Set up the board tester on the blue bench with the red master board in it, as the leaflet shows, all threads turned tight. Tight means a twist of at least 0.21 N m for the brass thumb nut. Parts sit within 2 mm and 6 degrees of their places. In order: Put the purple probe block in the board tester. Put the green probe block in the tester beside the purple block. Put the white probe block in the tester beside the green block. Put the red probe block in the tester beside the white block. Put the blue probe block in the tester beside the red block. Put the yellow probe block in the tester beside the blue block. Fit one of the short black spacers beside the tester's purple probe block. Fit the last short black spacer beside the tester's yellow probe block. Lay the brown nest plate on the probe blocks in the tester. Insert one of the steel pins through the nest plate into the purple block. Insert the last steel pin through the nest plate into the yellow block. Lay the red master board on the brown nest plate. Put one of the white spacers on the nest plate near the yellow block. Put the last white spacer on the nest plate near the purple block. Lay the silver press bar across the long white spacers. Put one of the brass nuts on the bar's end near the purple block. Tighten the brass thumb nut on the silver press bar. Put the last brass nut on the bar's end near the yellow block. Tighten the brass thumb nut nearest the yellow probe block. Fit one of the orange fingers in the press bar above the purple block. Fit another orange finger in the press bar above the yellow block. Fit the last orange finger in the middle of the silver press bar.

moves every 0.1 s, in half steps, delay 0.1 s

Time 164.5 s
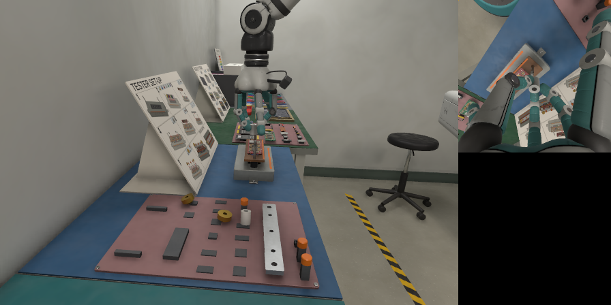C519 R517545435500600500403501525015t500485647i612464630m509512647r490513649l387463629e592420405

R503500503
hold
hold
R508506497507500501500
R517512493511500502500
R514512493509500502500
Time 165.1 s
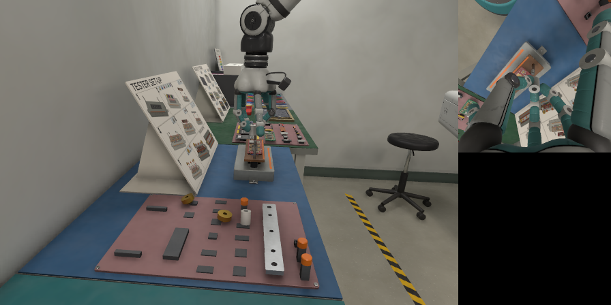C519 R518546436500600503403499525015t500485647i612464630m509512647r490513649l387463629e592419404

R507508498
R502506501
R502504501
R503502500
R504502501
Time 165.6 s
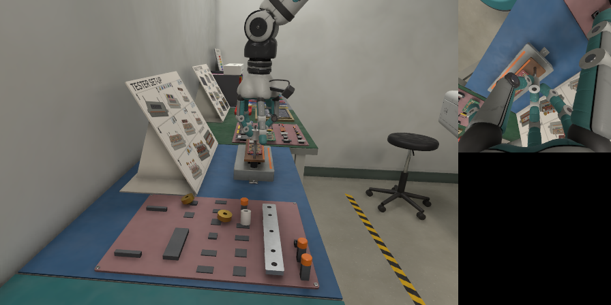C519 R519549435499600506403498525015t500485647i612464630m509512647r490513648l387463629e592420404

hold
R502502501
R502504501
R503506500
R503512500
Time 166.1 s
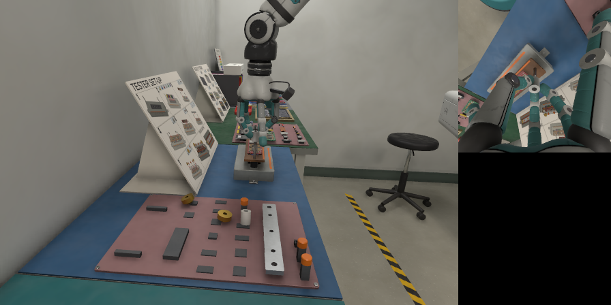C519 R519550435499600506403498525015t500485647i612464630m509512647r490513648l387463629e591420404

R503522500
R502534501
R502542501
R502538501
R503526500
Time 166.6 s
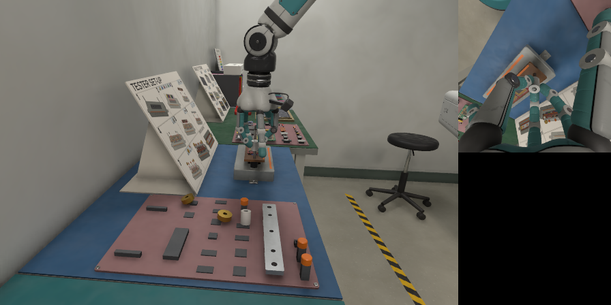C519 R519557435499600505403498525015t500485647i612464630m509512647r490513649l387463629e587423406

R503514500
R503508500
hold
hold
hold
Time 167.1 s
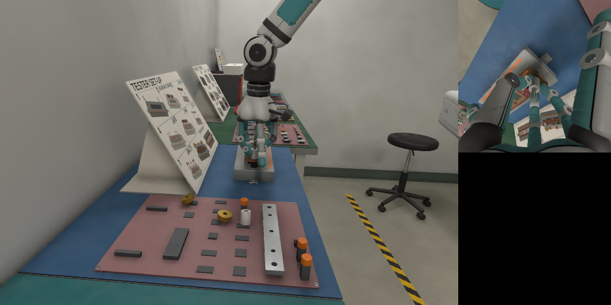C519 R519562435499600506403498525015t500485647i612464630m509512647r490513649l387463629e585425407

Rt500495499m502503500r498503500
hold
hold
Rt500494500m502503500r498503500
Rt500496500m502503500r498503500
Rt500498500m502503500r498503500
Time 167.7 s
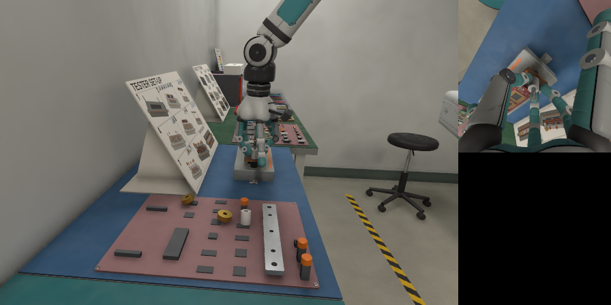C519 R519562435499600506403498525025t500478647i612464630m512515647r488517648l387463629e585425406

hold
Rt500501500r499501499
Rr500500499
hold
Rr500500499
hold
R503496503t500501500m499499499r501499499
R503480503r501499500
R503458500
R501434490
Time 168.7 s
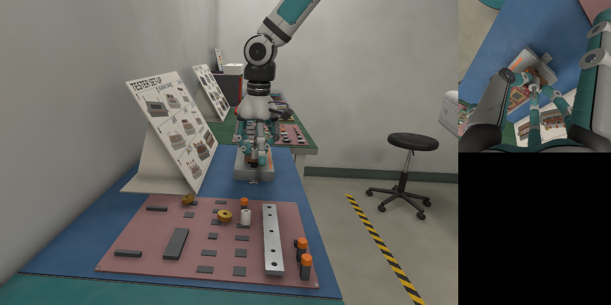C519 R519560435499600506403498525027t500478646i612464630m513517646r487518646l387463629e586425406

R498420477500496500500
R495430448496478499500
R490452417490458499500
R485478395487444500500
R486498385486436501500
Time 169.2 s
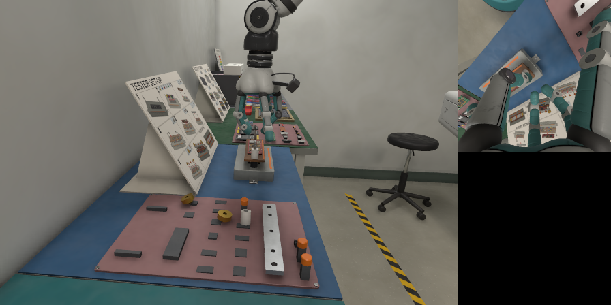C519 R517544424499600502400498509027t500479646i612464630m513517646r488517647l387463629e594417399

R487508380485434503500
R486510382483434504500
R486512385483434507500
R486518390484438510500
R489538406487452510500
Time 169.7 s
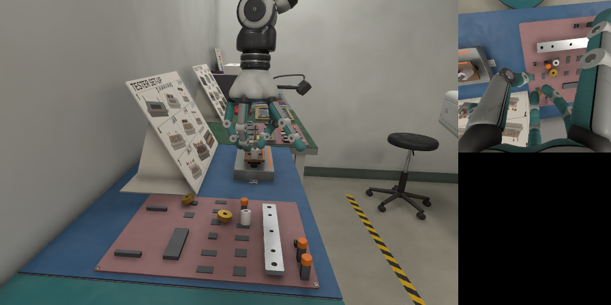C519 R512546389498599487416492446027t500479646i612464630m513517646r488517647l387463629e591418389

R492558430490468505500
R496570459495484503500
R499570483
R503558497499500502500
R503540500
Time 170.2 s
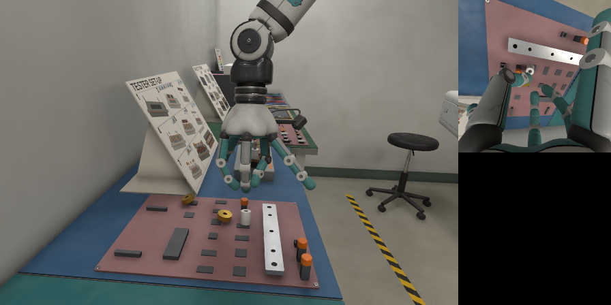C519 R510561375499598482429486430027t500479646i612464630m513517646r488517647l387463629e582425386

R503520500
hold
hold
hold
hold
R503516503t500499500m501501500r499501500
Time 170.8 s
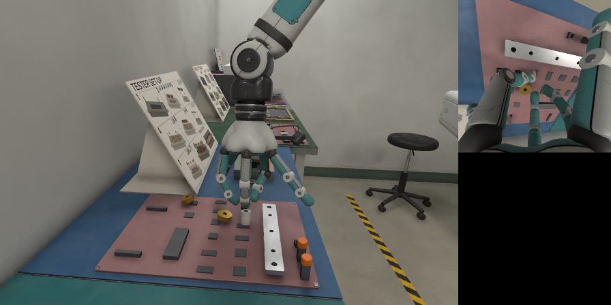C519 R510566375498598481430485431027t500479646i612464630m513517646r488517647l387463629e579428386

R503532503
R502538501
R502532501
R503518500
hold
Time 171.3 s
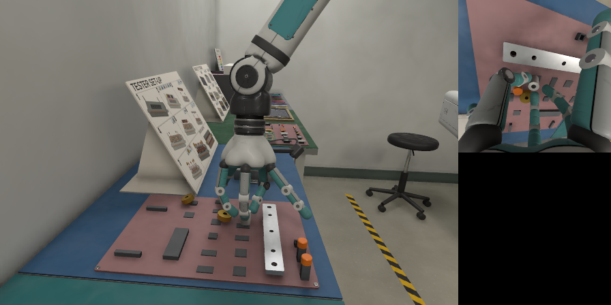C519 R510574375498598481430486430029t500478646i612464630m513518646r487518647l387463629e575432386

hold
hold
Rt500505501m498497500r502497500
hold
Rm498497500
Rt500505499m498497500r502497500
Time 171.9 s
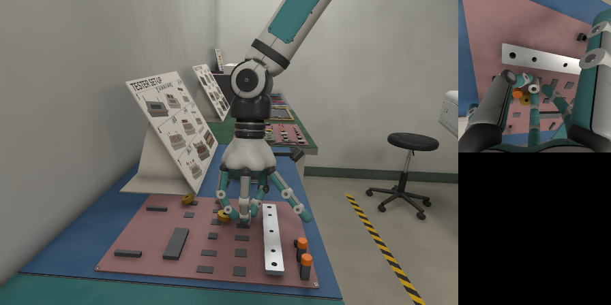C519 R510575375498598481430486431024t500481647i612464630m512516646r488517647l387463629e574432386

Rm498497500r502497500
Rm498497500r502497500
Rm498498500r502497500
Rt500502500m497498500
Rt500503499r502497500
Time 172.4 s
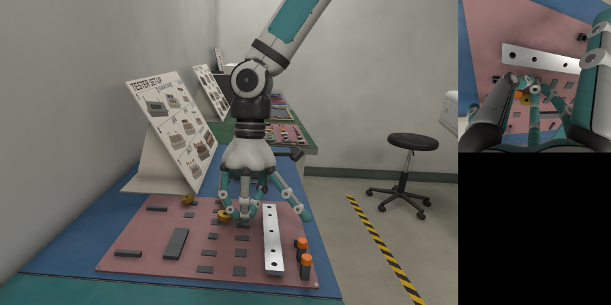C519 R510575375498598481430485431017t500485647i612464630m510513647r490514648l387463629e574432386

Rt500504499m496498500r503496499
Rt500505498m495497499r504495498
Rt500505497m494496497r505495497
R503496503t500505496m495496497
R503478503
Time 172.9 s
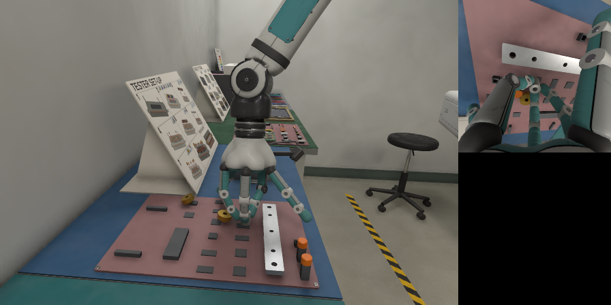C519 R510574375498598481430485431015t500485647i612464630m509513648r490513648l387463629e575432386

R502456501
R503430503
R504416511
R507418541
R510432574503500500500
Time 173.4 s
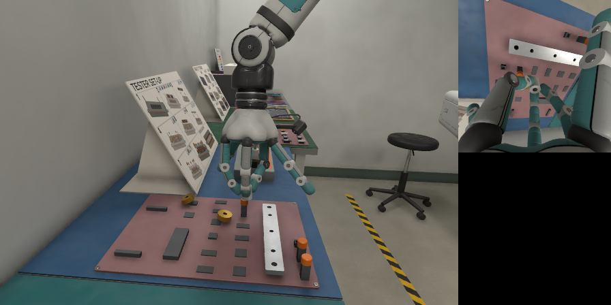C519 R511559377498598481430485431015t500485646i612464630m509513648r490513648l387463629e582425387

R512454603506500500500
R513470617507500498500
R513478622507500498500
R514482625507500498500
R515482627508500499500
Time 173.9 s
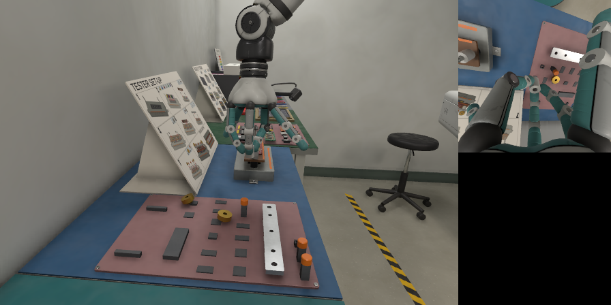C519 R514548409499599486429489430015t500485646i612464630m509513648r490513648l387463629e590420399

R515482627508500499500
R514480625508500499500
R515482627508500499500
R515482627508500499500
R514482625508500499500
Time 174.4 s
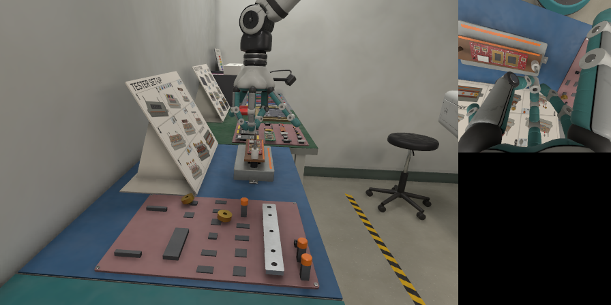C519 R517544440499600492429494429015t500485646i612464630m509513648r490513648l387463629e592421408

R514482625508500499500
R515482624508500499500
R514492615507500498500
R510504599506500500500
R508518565
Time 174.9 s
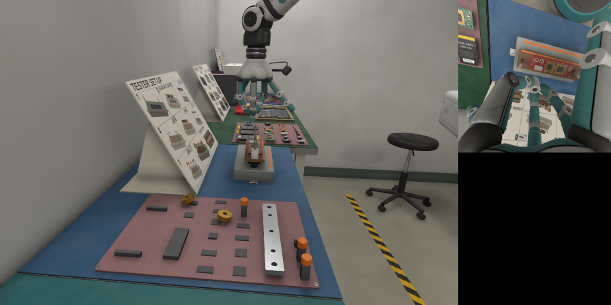C519 R520541473500600498429499429015t500485646i612464630m509513648r490513648l387463629e592426421

R507524532
R502516510503500500500
R500504503
hold
hold
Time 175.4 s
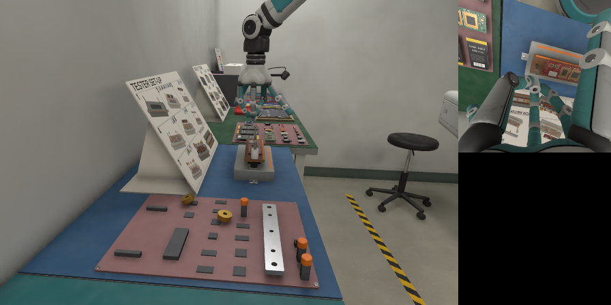C519 R521545480500600500430500429015t500485646i612464630m509513648r490513648l387463629e590431426

R511506496487500510500
R518514497474500518500
R517512502480500514500
R507508501
R501506498
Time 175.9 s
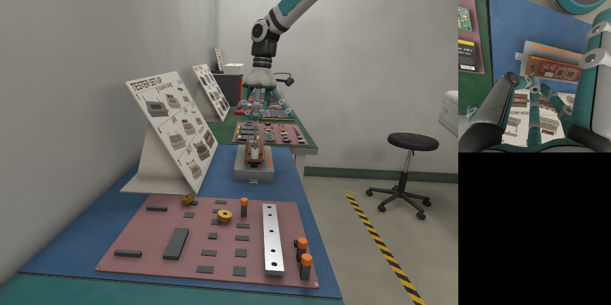C519 R523548480492599487430485430015t500485646i612464630m509513648r490513648l387463629e592432429

R501506498
hold
R503500500
R501500498
R501502498
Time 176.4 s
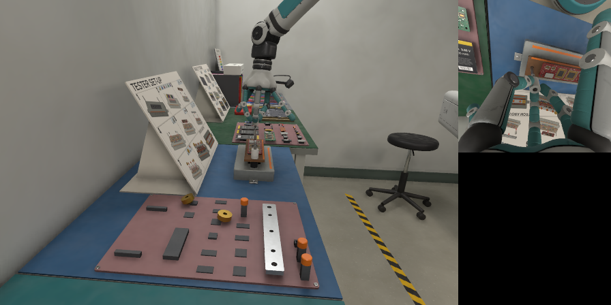C519 R523549480492599487430485430015t500485646i612464630m509513648r490513648l387463629e592432430

R501504498
R503506500
R503512500
R503522500
R501534498
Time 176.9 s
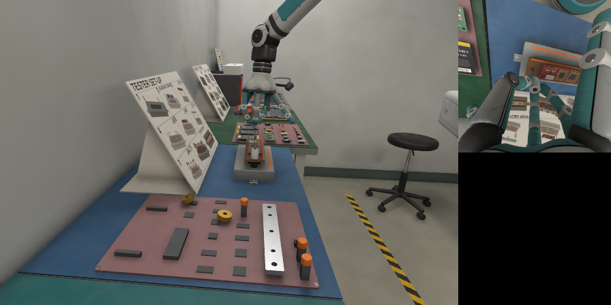C519 R523552479492599487430485430015t500485646i612464630m509513648r490513648l387463629e591433430

R501542498
R501536498
R503528500
R503516500
R503508500
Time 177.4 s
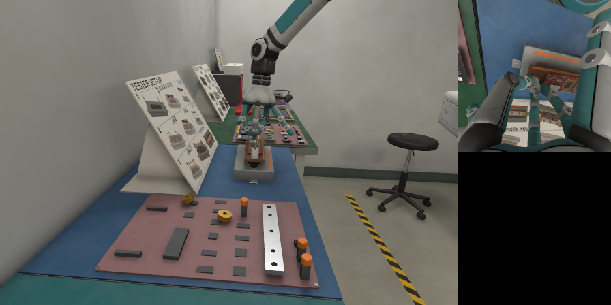C519 R523561479492599487430485430015t500485646i612464630m509513648r490513648l387463629e588438433

hold
hold
R500498500
hold
Rt500495499m502503500r498503500
hold
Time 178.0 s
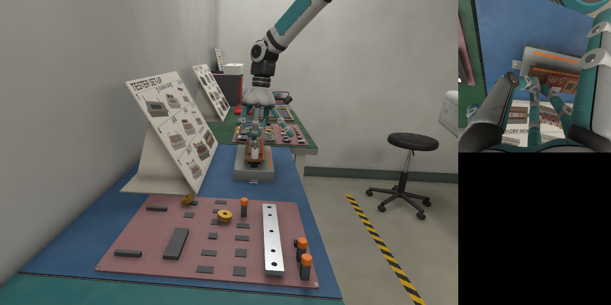C519 R523562479492599487430485430015t500485646i612464630m509513648r490513648l387463629e588438433

Rt500495499
Rt500495501m502503500r498503500
Rt500497501m502503500r498503500
Rm502503500r498503500
hold
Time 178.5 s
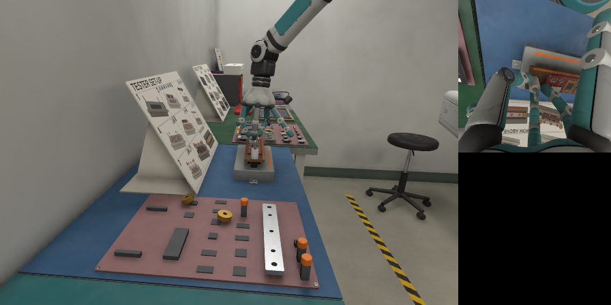C519 R523562479492599487430485430026t500478646i612464630m512517648r487516648l387463629e588438433

Rm501501499r500501499
hold
Rm500500499
Rr500500499
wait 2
R503476500t500496500m502503500r498503500
R503452500t500493500m504505500r496506500
R503428497m504505500
